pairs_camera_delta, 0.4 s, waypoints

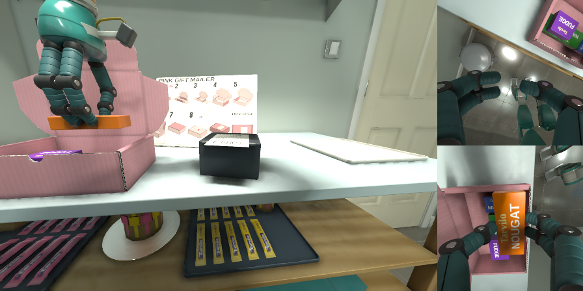R -207 -51 243, 1 97 24, 12 23 -97, 35, tips 0 -26 145, 12 26 146, -12 26 146. L -414 -76 79, 2 91 41, 88 -21 43, 24, tips 0 21 130, 12 -20 131, -12 -20 131. Base. Head -28 14. Camera 935, 0 -97 -24

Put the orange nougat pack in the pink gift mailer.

R: position x=-27 y=+38 z=+40 rotation rx=+0.1 ry=+0.0 rz=+0.7 grip=-15 thumb thumb_x=+0 thumb_y=+16 thumb_z=-5 index index_x=+0 index_y=-13 index_z=-3 middle middle_x=+0 middle_y=-13 middle_z=-3 | L: position x=+0 y=+0 z=+0 thumb thumb_x=+0 thumb_y=-1 thumb_z=-1 index index_x=+0 index_y=+0 index_z=+0 middle middle_x=+0 middle_y=+0 middle_z=+0 | base forward=+0 left=+0 turn_left=+0.0
